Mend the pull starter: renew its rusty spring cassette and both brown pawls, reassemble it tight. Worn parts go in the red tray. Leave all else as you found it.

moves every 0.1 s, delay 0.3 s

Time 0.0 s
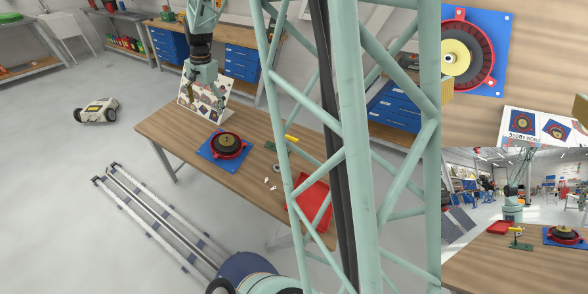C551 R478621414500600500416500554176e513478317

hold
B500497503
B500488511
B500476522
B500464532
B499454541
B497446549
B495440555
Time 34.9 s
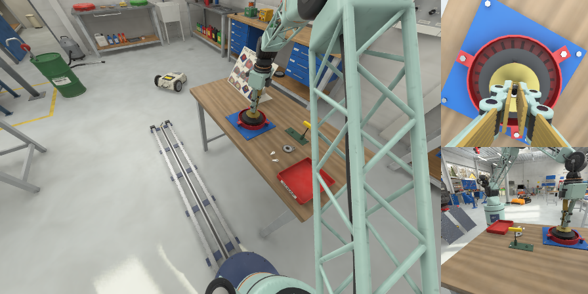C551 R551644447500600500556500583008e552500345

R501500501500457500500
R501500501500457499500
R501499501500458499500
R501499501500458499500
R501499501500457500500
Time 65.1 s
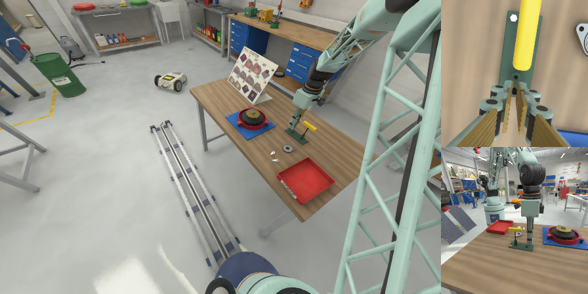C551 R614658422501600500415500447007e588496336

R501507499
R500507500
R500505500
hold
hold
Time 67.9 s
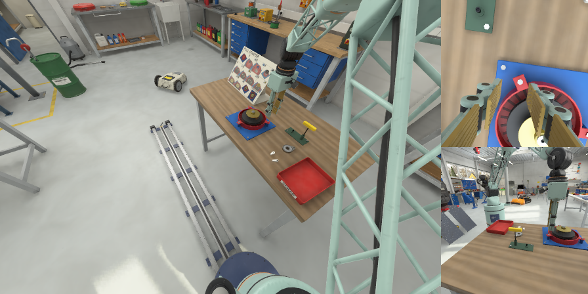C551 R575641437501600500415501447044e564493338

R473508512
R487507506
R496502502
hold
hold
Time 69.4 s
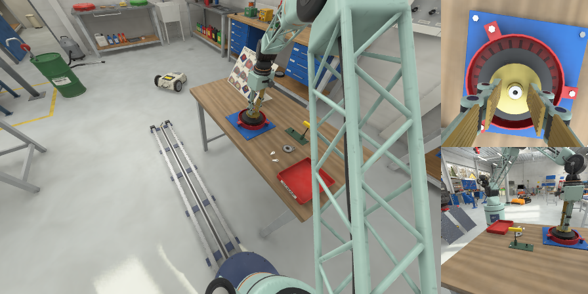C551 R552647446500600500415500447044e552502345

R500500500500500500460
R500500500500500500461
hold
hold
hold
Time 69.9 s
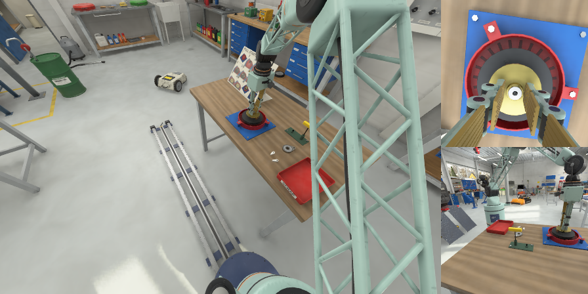C551 R552647446500600500415500447027e552502346

hold
R500497500
R500494500
R500490500
R501487498
R507485488
R514484475
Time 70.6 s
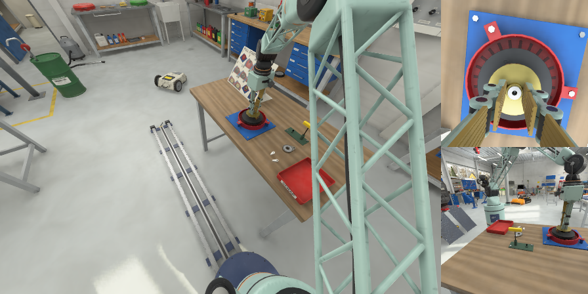C551 R552646446500600500415500447027e552501345

R520490464
R523498458
R524507457
R524511458
R523516459
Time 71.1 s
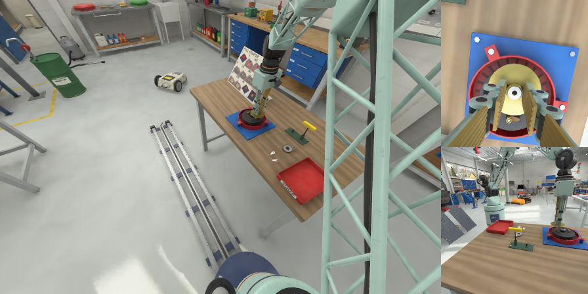C551 R558640435500600502415501447027e555491337

R522520460
R520526463
R518530468
R513533477
R507531486
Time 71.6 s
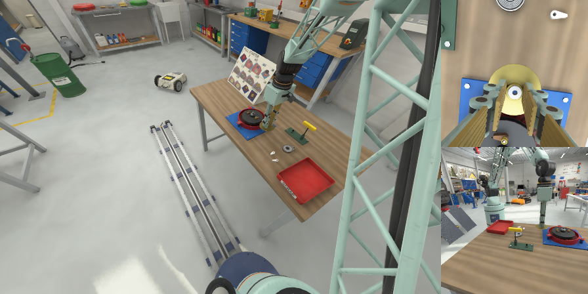C551 R571648414500600501415500447027e562482328

R503523494
R501514498
R500506500
R500504500
R500503500
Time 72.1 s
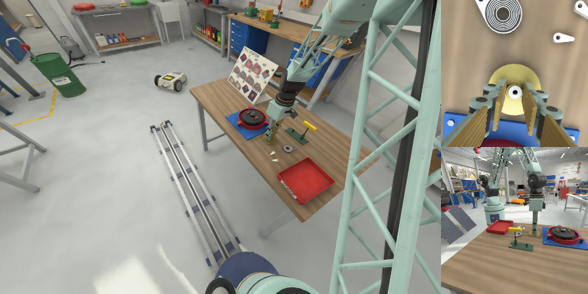C551 R576663405500600500415500447027e566486332

hold
hold
R500500500500500500513
hold
hold
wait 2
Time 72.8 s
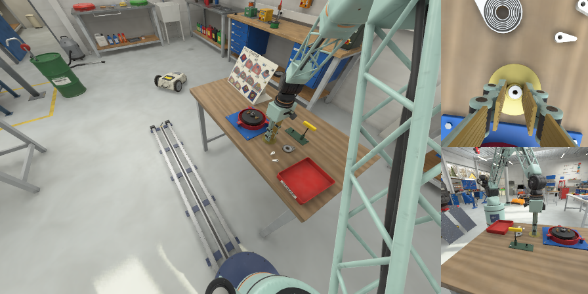C551 R576665405500600500415500447027e567488333

hold
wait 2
R500497500
R500494500
R500489500
R499486502500500500506
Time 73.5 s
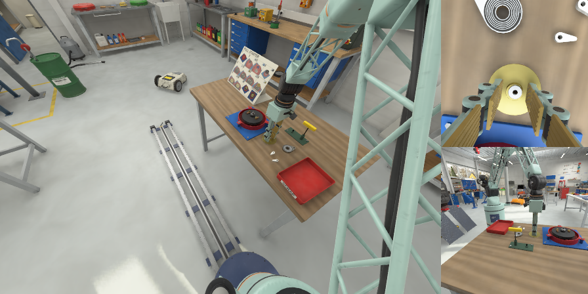C551 R576665405500600500415500447040e566487333

R495479509
R490474518
R484473528
R480476535
R478480539
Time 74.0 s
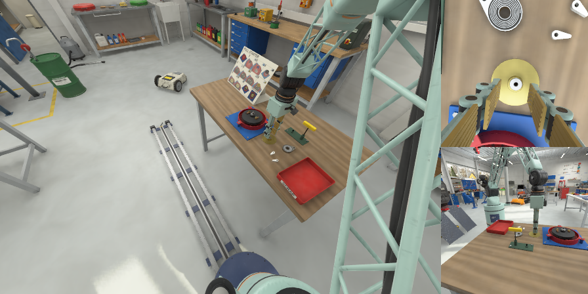C551 R574656409500600500415500447046e565484330

R478483540
R477485541
R477487541
R477490542
R477494541
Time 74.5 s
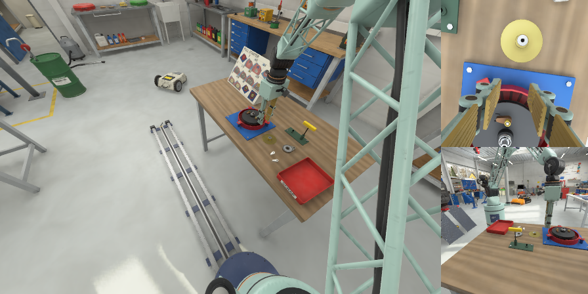C551 R564645426501600499415500447046e559487333

R481501532
R487507522
R494507511
R498504504
hold
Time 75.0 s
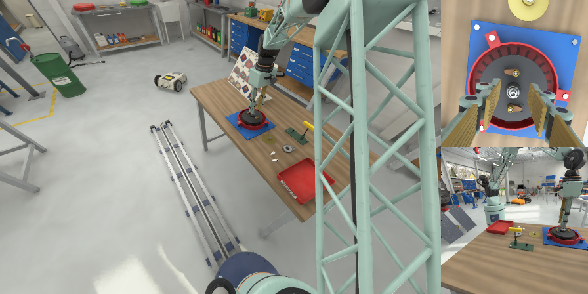C551 R553642445501600498415500447046e552498343

hold
R501507500502501501500
R501515500
R501519500
R499517500
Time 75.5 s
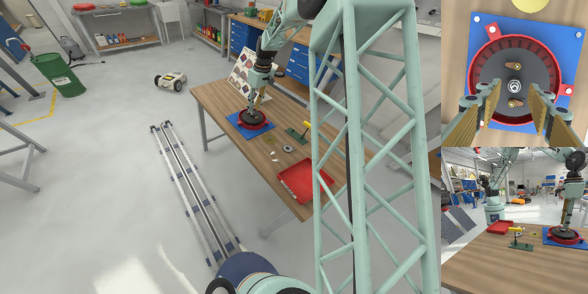C551 R552643447500600500415500447046e552500344

R499512500
R500509500
R500507500
R500505500
hold
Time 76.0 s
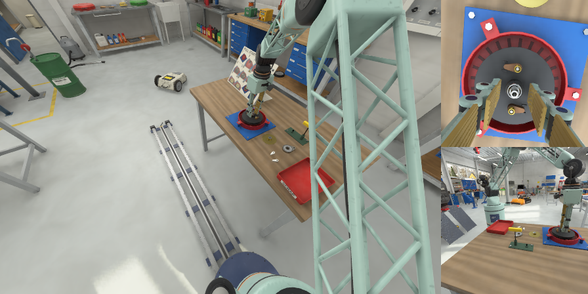C551 R552651447500600501415500447046e552503346

hold
R500500500500500500460
R500500500500500500460
R500500500500500500460
R500500500500500500461
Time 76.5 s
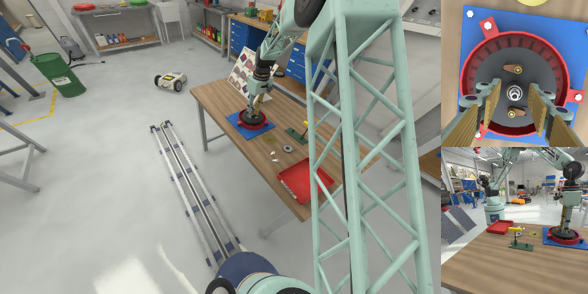C551 R552653447500600501415500447046e552504347

hold
hold
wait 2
R500496500
R500491500
R500484500
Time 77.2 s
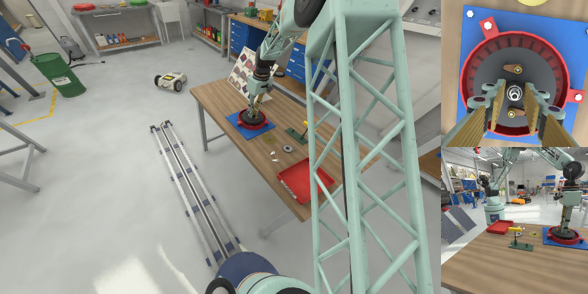C551 R552653447500600501415500447031e552504347

R500480500
R500473500
R503469501
R514471505
R527479509
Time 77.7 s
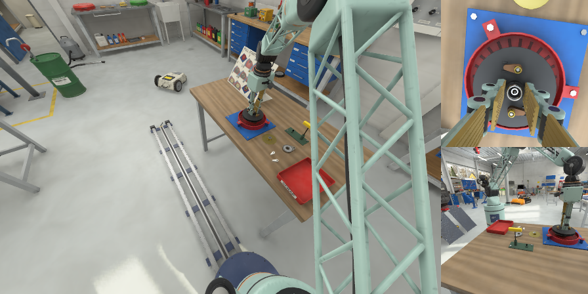C551 R552647447500600501415500447031e552501345

R539492514
R546502517
R549512518
R549516516
R547519516
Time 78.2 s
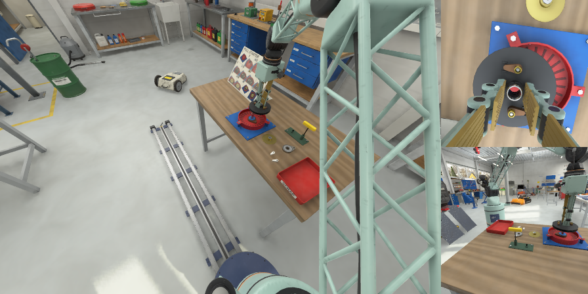C551 R564636451499600500415500447031e557500344

R546522516
R544526516
R540529514
R531532511502500499500
R520531507
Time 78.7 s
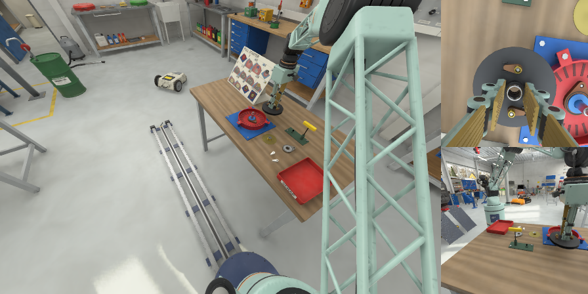C551 R588645460498600499415498447031e572514352

R510523504
R503513501
R499506500
R499504500
R499502500
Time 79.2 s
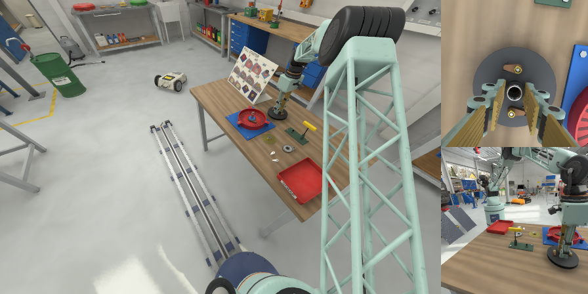C551 R600660464498600501415499447031e581528358

hold
hold
hold
R500500500499500500511
hold
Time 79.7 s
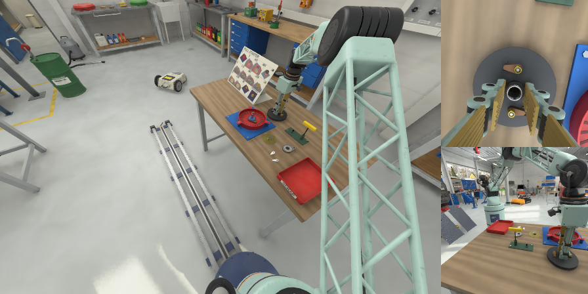C551 R600661464499600501415500447031e580528358

R500500500499500500500
R500500500
hold
hold
hold
hold
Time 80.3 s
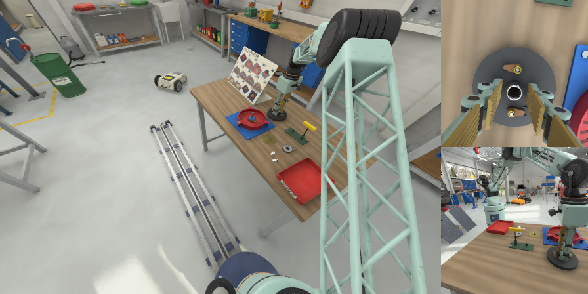C551 R600661464499600500415500447042e580529358

R500497500
R500492500
R500487500
R498483499500500500514
R489478496
R477474492
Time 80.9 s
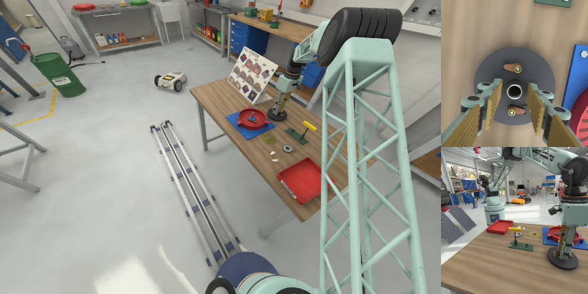C551 R600659464499600500415499447042e580528358

R466475488
R459479485
R455483484
R454485484
R453489484
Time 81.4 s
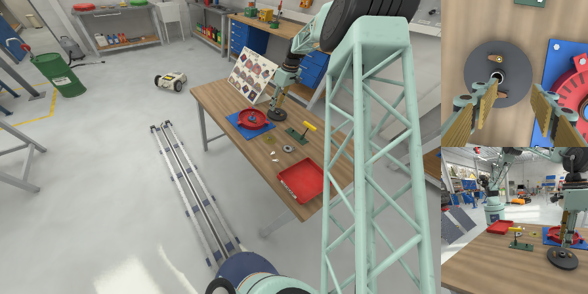C551 R590648460500600501415500447056e575518354

R453491484
R453494483
R454497483
R463503487
R476508492
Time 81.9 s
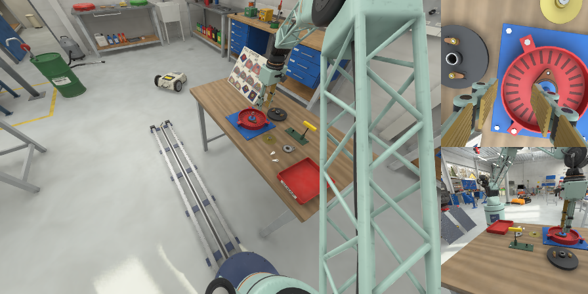C551 R566641452500600501415501447056e561504346

R489507497
hold
hold
R501501500
hold
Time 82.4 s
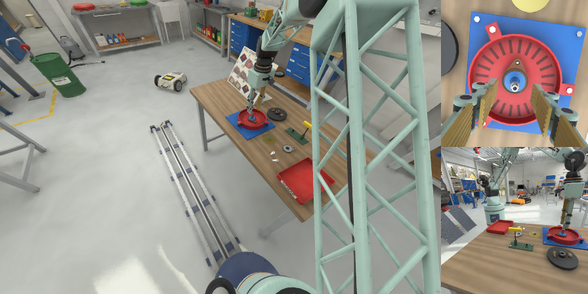C551 R552643447500600500415500447056e552500344

hold
R500512500
R500524500
R500532500
R500528500
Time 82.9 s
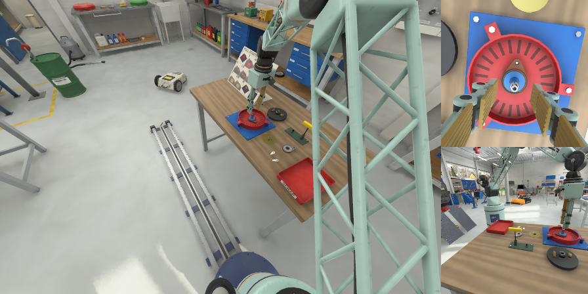C551 R552643447499600500415500447056e552500344

R500520500
R500513500
R500506500
R500504500
R500504500
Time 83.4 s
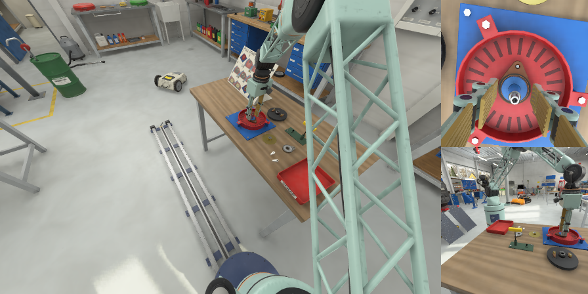C551 R552657446499600499415499447056e552506348

hold
R500501500500500500460
R500501500500500500460
R500500499500500500460
R500501499500500500460
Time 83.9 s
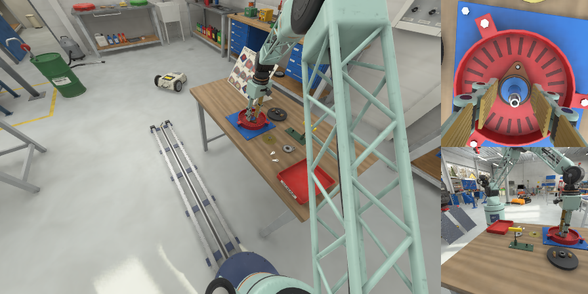C551 R552659447499600500415499447056e552507349

R500501500500500500490
R500501500500500500490
R500501500500500500490
hold
hold
hold
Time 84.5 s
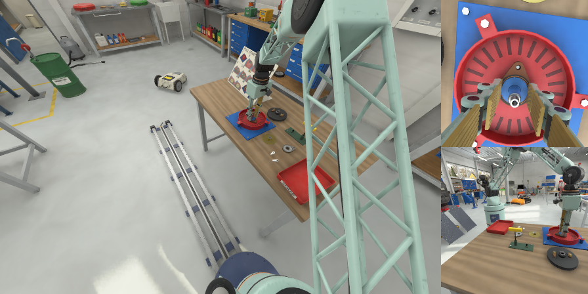C551 R552659446500600500415500447042e552507349

hold
R500496500
R500491500
R500484500
R500479500
R500472500
R500468498499500500500
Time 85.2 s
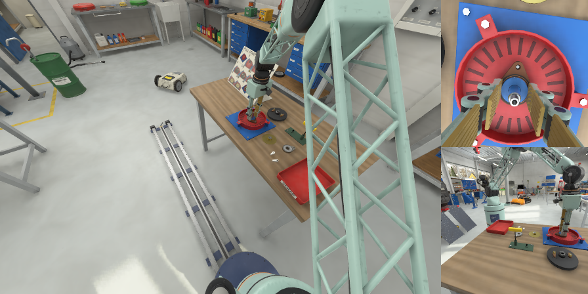C551 R552657446500600500415500447042e552506348

R501474484
R500483468
R500497455
R500505449
R500512447
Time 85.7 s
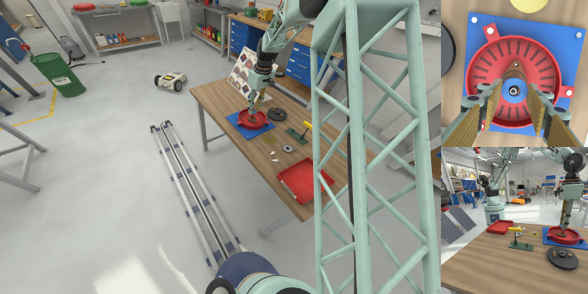C551 R552644444500600500415500447042e552498343

R500514447
R500517449
R500520450
R500523451
R500525454
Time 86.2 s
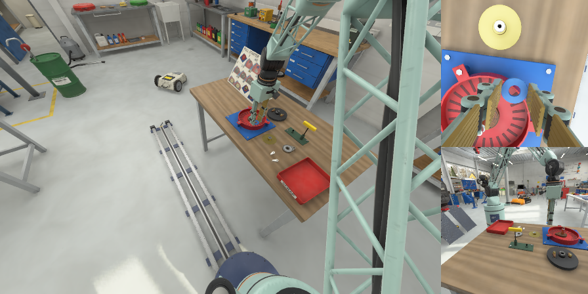C551 R552647419500600502415501447042e552483330

R500527463
R500527474
R500521486
R500513495
R500507500
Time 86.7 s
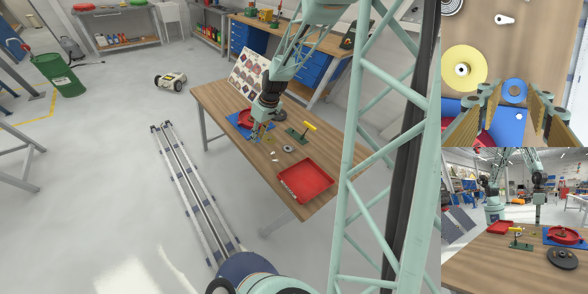C551 R553659395499600501415500447042e553478325

R500506501
hold
hold
R500501500500500500510
R500501500500500500509
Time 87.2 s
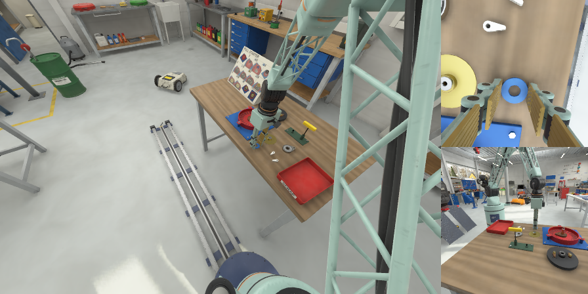C551 R553666391499600499415499447042e553482328

hold
hold
hold
hold
hold
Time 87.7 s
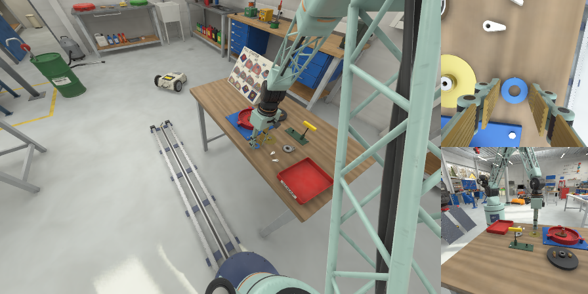C551 R553666391500600500415500447052e553482328

hold
R500497500
R500491502500500500520
R500481514
R499475528
R499474541
R500475547
R500477551
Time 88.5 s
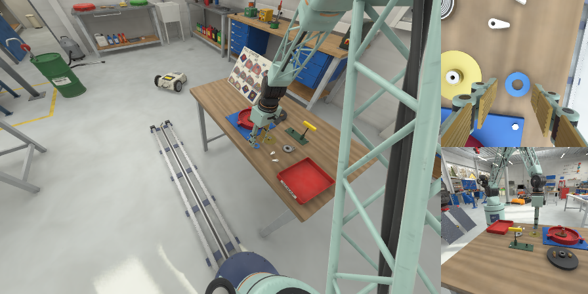C551 R553661395500600500415500447065e552480327

R500479552
R500481552
R500483553
R500486554
R500489553
